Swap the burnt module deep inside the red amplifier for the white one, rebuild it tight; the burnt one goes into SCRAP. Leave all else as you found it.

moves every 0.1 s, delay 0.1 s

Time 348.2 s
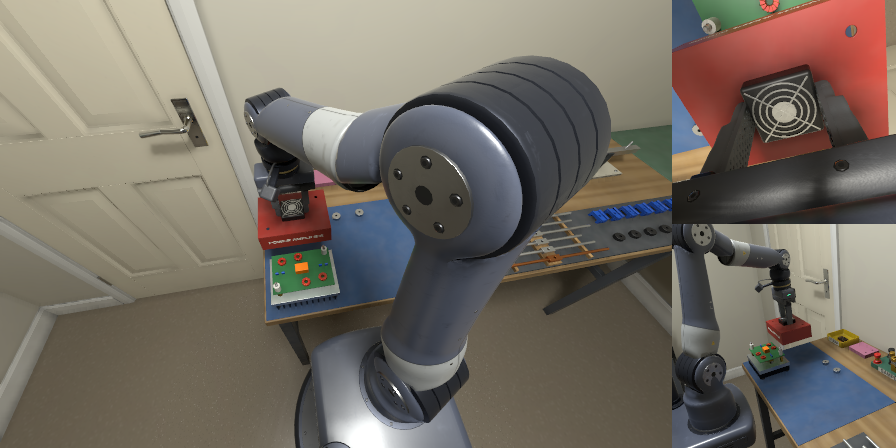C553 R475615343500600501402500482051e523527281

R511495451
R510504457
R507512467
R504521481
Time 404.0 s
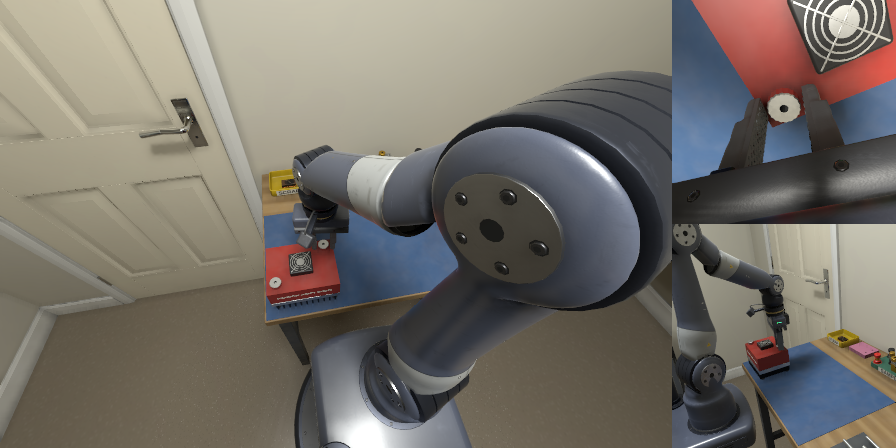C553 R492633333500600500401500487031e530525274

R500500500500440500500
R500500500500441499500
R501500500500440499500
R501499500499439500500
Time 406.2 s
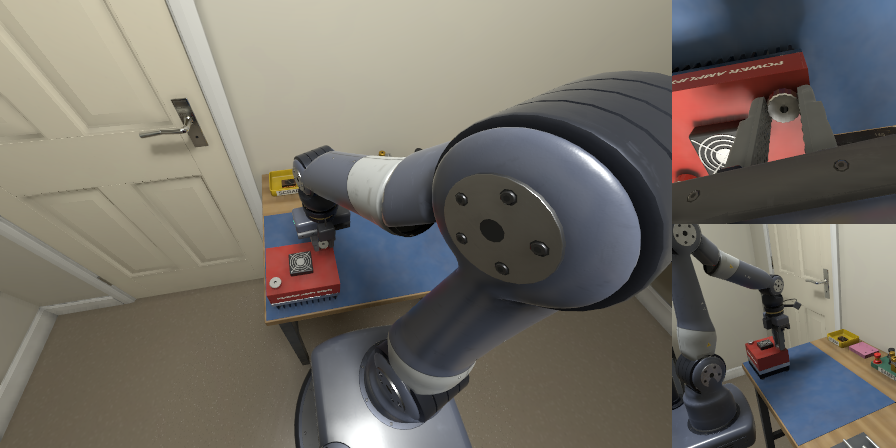C553 R492633333500600500598500519025e530525274

R501500500500560500500
R501500500500560500500
R501500500500560500500
R501500500501559500500
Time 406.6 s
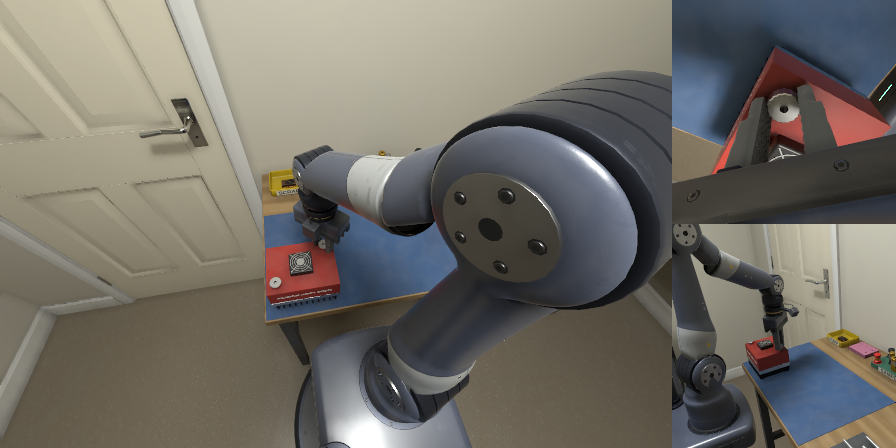C553 R492633333500600500577500436025e530525274

R501500500501560500500
R501500500500561500500
R501500500500560500500
R501500500501560500500
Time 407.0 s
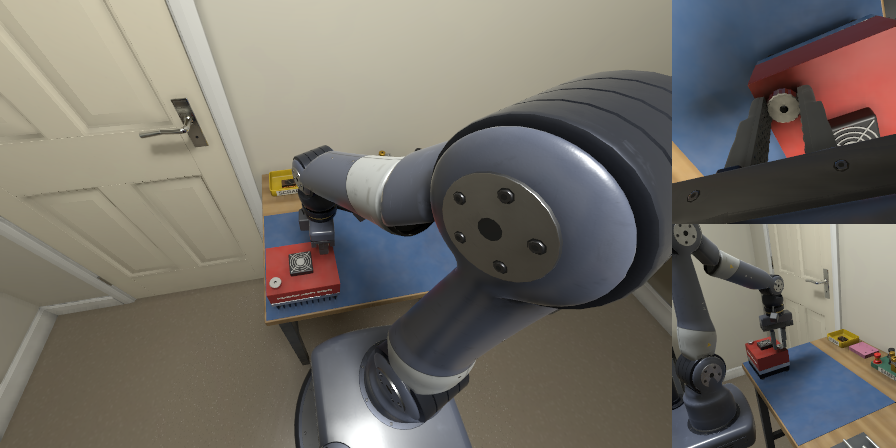C553 R492633333500600500498500400025e529525274

R501500500501560500500
R501500500501560500500
R501500500501560500500
R501500500501560500500
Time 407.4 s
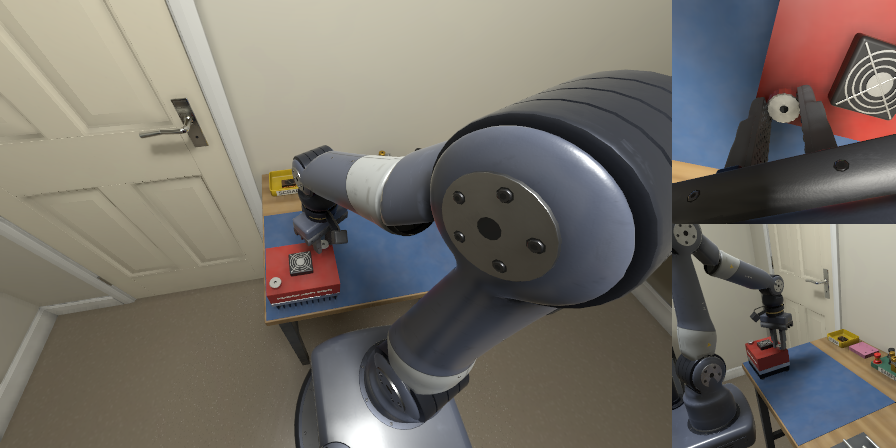C553 R492633333500600500420500440025e529525274

R501500500501560500500
R500500500501559500500
R500500500500560500500
R501500500500560501500
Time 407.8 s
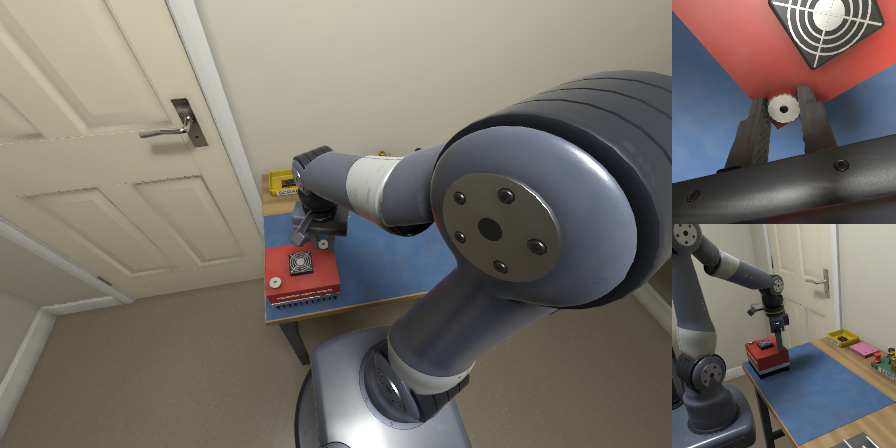C553 R492633333500600500403500524025e529525274

R501500500501560501500
R501500500501561500500
R501500500500560500500
R501500500500560500500
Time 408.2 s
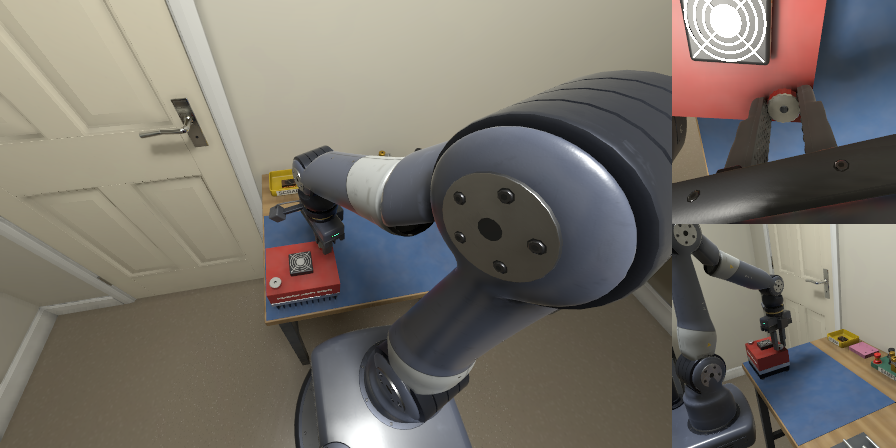C553 R492633333500600500459500591025e530525274

R501500500501560500500
R501500500501560500500
R501500500501556500510
R501500500501536500506
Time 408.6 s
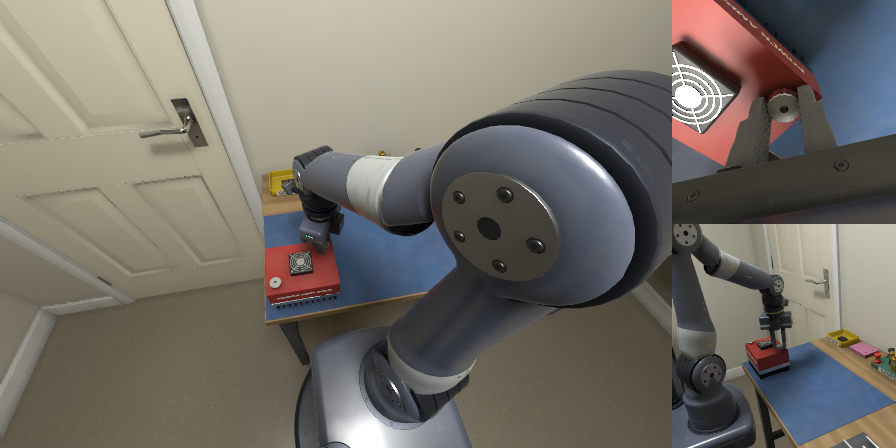C553 R492633333500600500545500589025e529525274

hold
hold
R501499500500500500500
hold
hold
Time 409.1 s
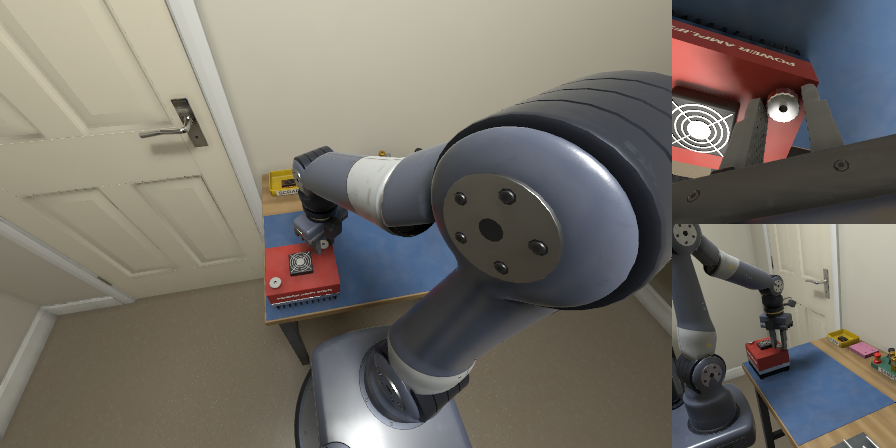C553 R493633333500600500571500570031e530525274

hold
R500500500500475500500
R500500500500450500500
R500500500499441500500
R501500500499440500500
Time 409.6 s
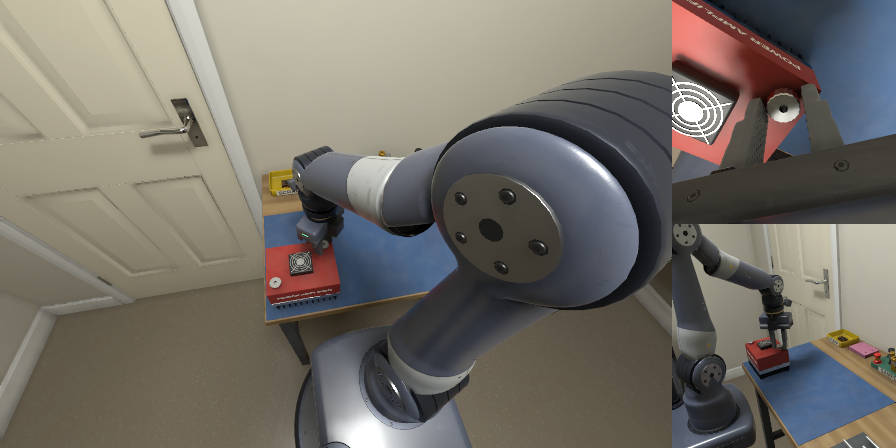C553 R492633333500600500551500586031e530525274

R501500500500440500500
R501499499500440500500
R500499499500439500500
R500500500500440500500
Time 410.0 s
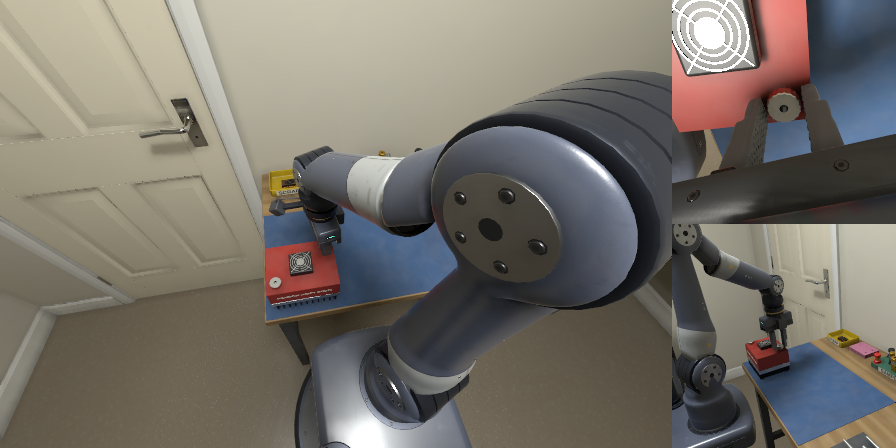C553 R493633333500600500455500589031e530525274

R501500500500440500500
R501500500499441499500
R501500500499440499500
R500500500500440500500
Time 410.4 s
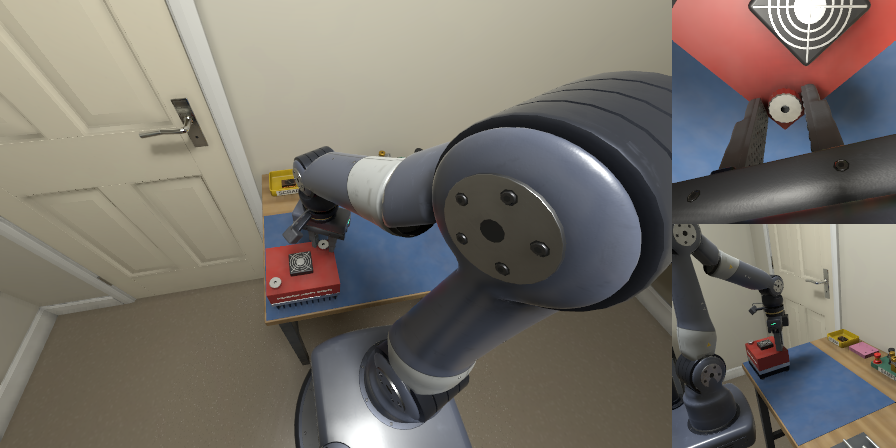C553 R493633333500600500402500520031e530525274

R501499500500439500500
R501499500500440500500
R500500500499440500500
R500500500499440500500
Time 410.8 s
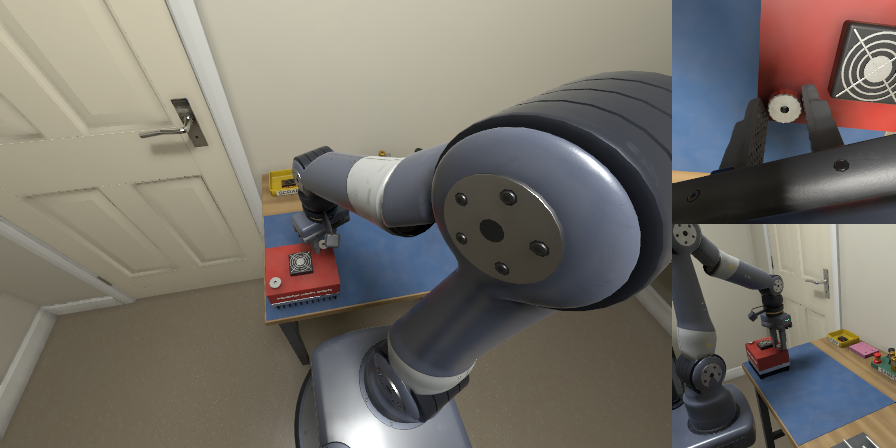C553 R492633333500600500423500436031e530525274

R501500500500441500500
R501500500500440500500
R501500500500439500500
R500499500500441500500
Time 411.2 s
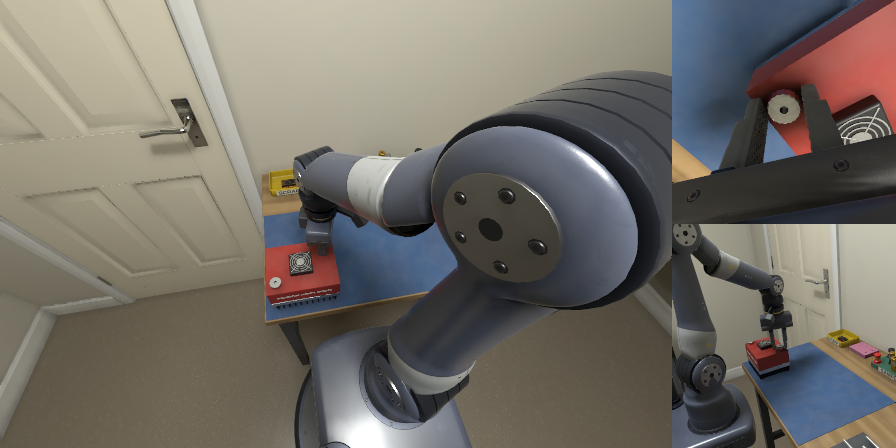C553 R492633333500600500503500400031e530525274

R500499500500440500500
R501500500500440499500
R501500500500441499500
R501500500500440500500
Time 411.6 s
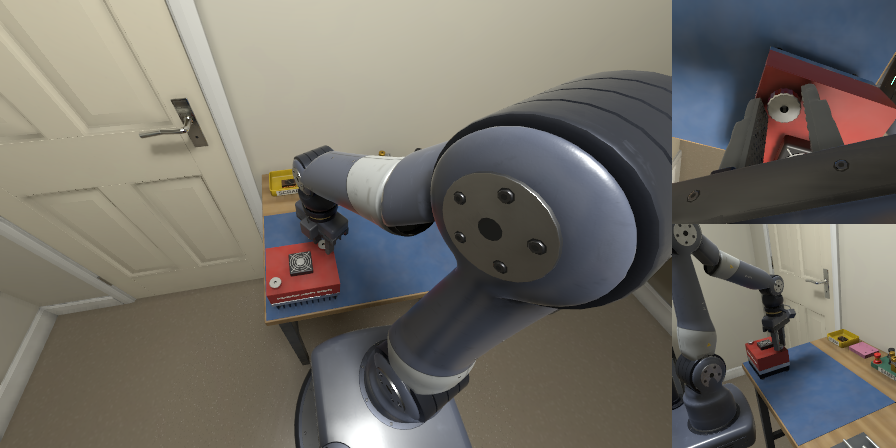C553 R492633333500600500580500440031e529525274

R501500500499440500500
R501500500499444500488
R500499500500465500500
R500499500500487500500
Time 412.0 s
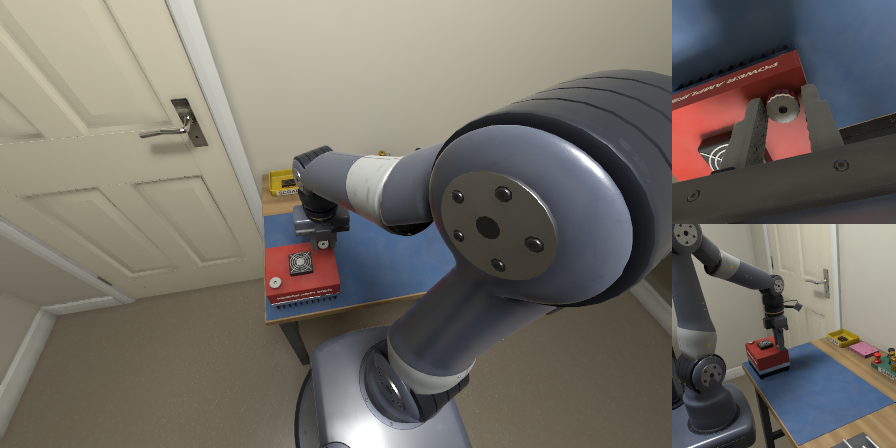C553 R493633333500600500597500522030e529525274

hold
hold
hold
R501499500501525500500
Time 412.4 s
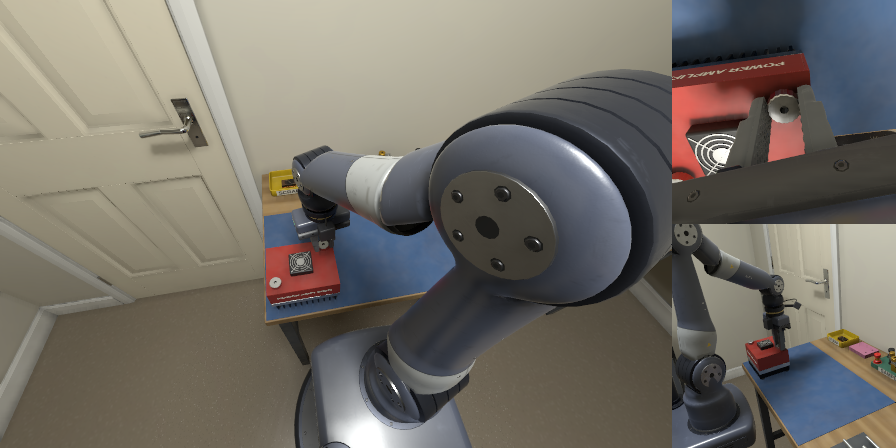C553 R492633333500600500594500534025e529525274

R501499500501550500500
R501499500500559500500
R502499500500560500500
R502499500501561500500
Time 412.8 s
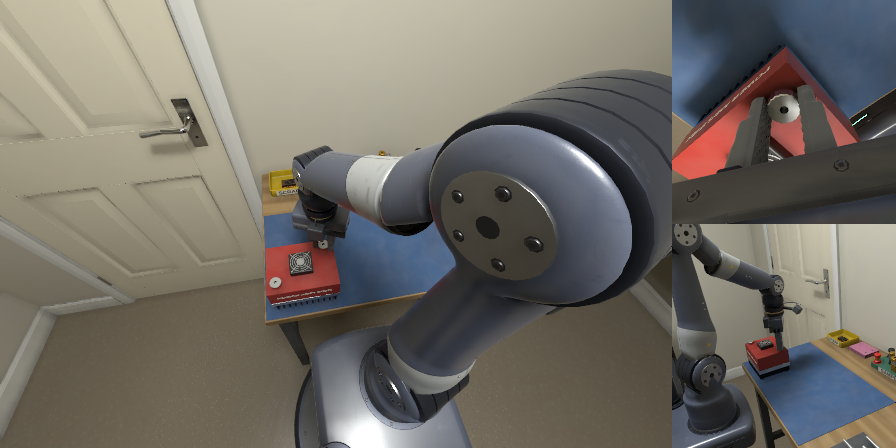C553 R492633333500600500597500476025e529525274

R501499500501560500500
R501499500501559500500
R501499499500560501500
R501499499501560501500
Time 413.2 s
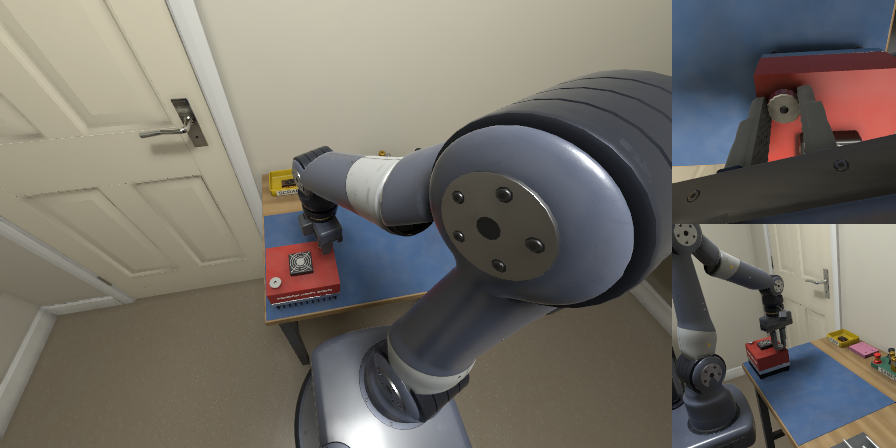C553 R493633333500600500531500405025e529525274

R501500499501561500500
R501500499500560500500
R501500499500560500500
R501500499500559500500
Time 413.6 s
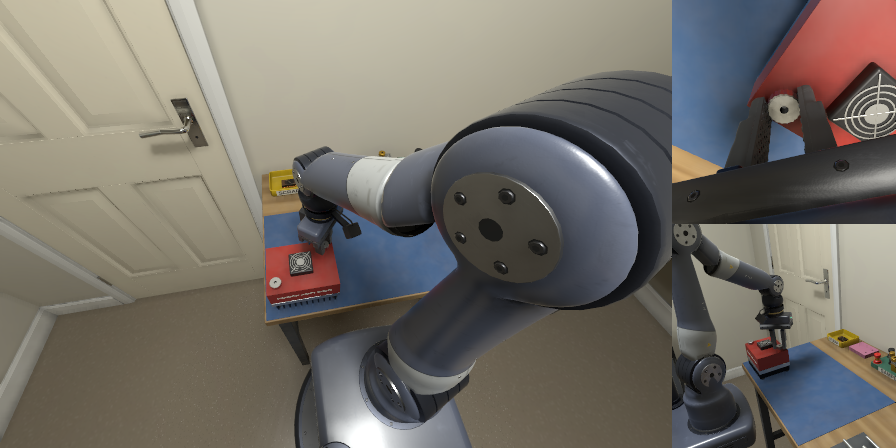C553 R492633333500600500454500411025e530525274

R501500499500560500500
R500500500500560500500
R500500500501560500500
R500500500501560500500
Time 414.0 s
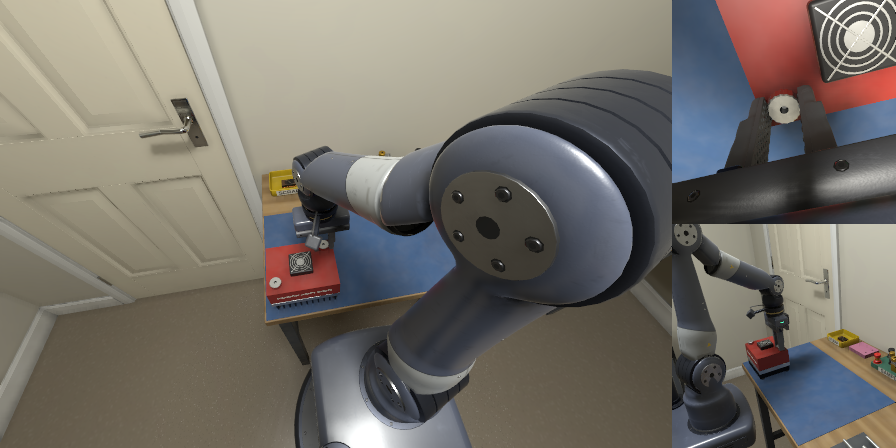C553 R492633333500600499402500480025e529525274

R500499500501560500500
R500499500500560501500
R500500500501560501500
R501500500501560500500
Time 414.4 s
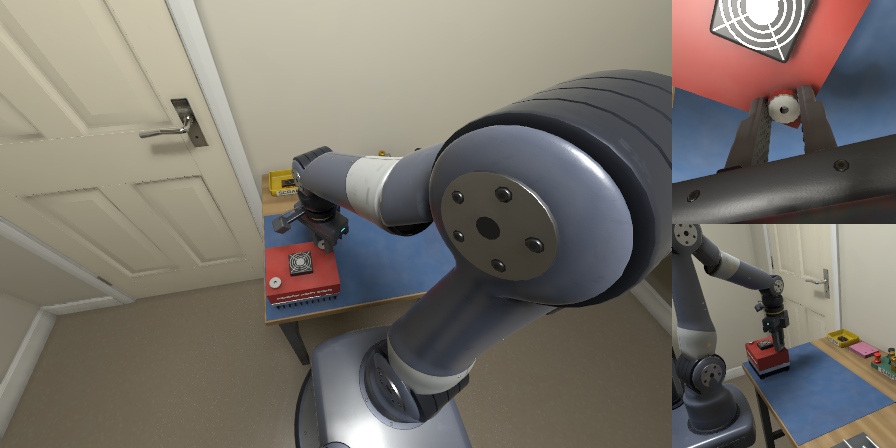C553 R492633333500600500431500572025e529525274

R501500500501560500500
R501500500500560501500
R501500500500560501500
R501500500501560500500
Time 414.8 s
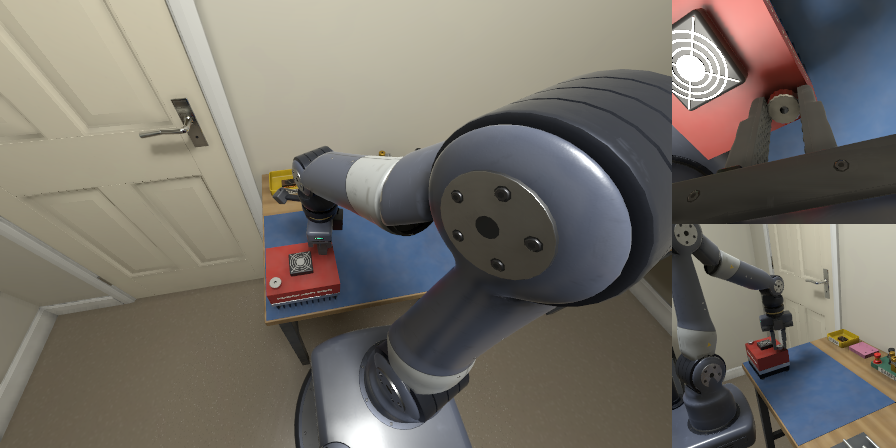C553 R492633333500600500514500599025e529525274

R501499500501555500510
R501499500500535500506
R501500500500513500500
hold
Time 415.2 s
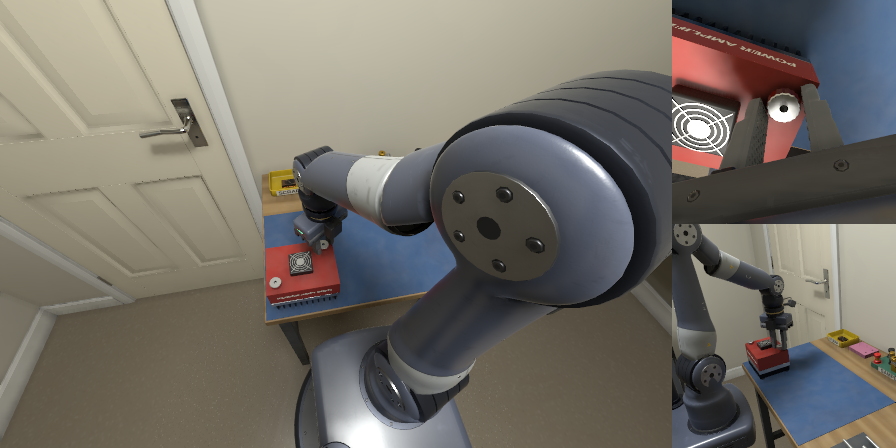C553 R492633333500600500571500571031e529525274

hold
hold
R500499500500475500500
R501499500500450500500
R501500500500441500500
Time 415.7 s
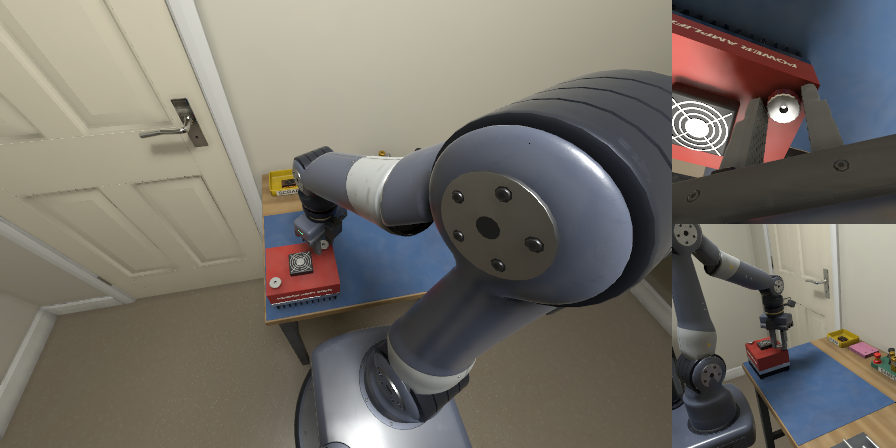C553 R492633333500600500560500580031e529525274

R501500500500441500500
R500500500500440500500
R501499499500440499500
R501500499499440499500
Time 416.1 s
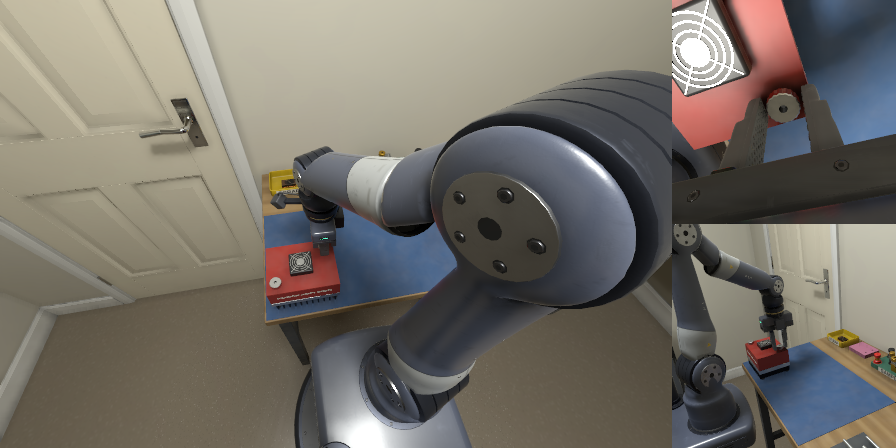C553 R492633333500600500486500599031e529525274

R501500500499440500500
R500500501499441500500
R500499500500440500500
R501499500500440500500
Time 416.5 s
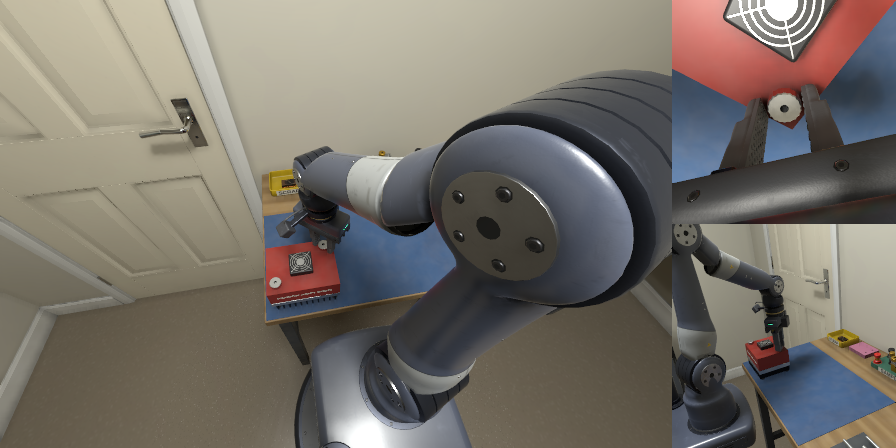C553 R492633333500600500409500541031e529525274

R501500500500440500500
R501500500500440500500
R500500499499440500500
R501500499499440499500
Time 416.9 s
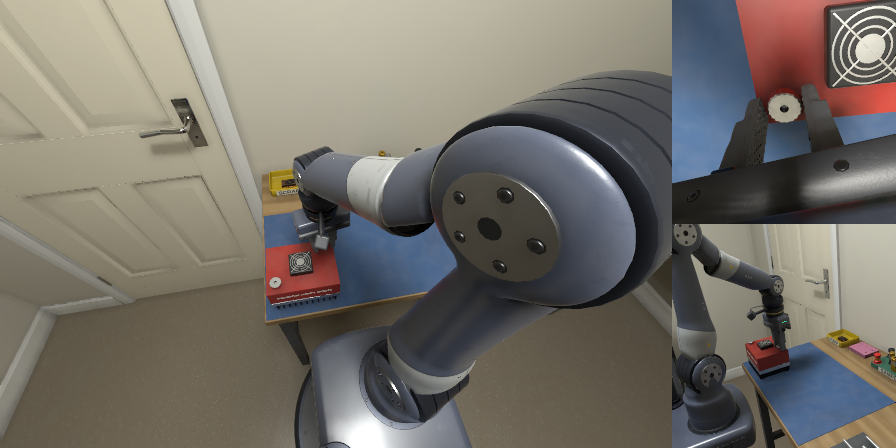C553 R492633333500600500411500455031e530525274

R501500500500440499500
R500499500500440500500
R500499500500441500500
R501500500500441500500
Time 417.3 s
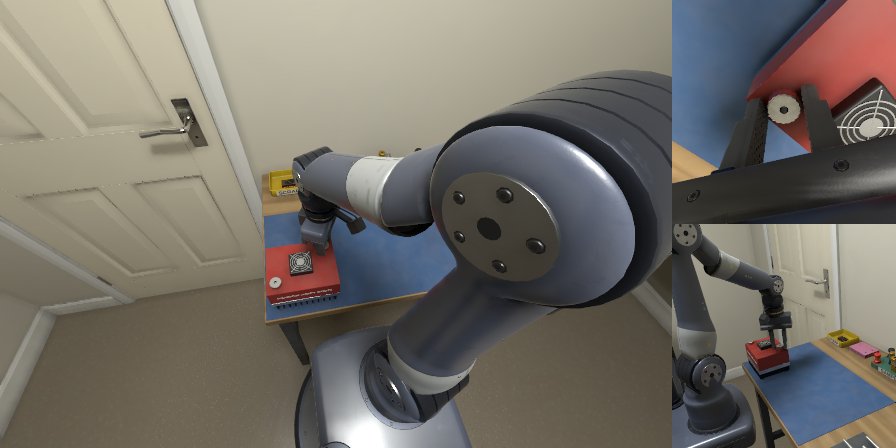C553 R492633333500600500481500402031e529525274

R501500500499439500500
R501500500499440500500
R500500500500440500500
R500500500500440500500
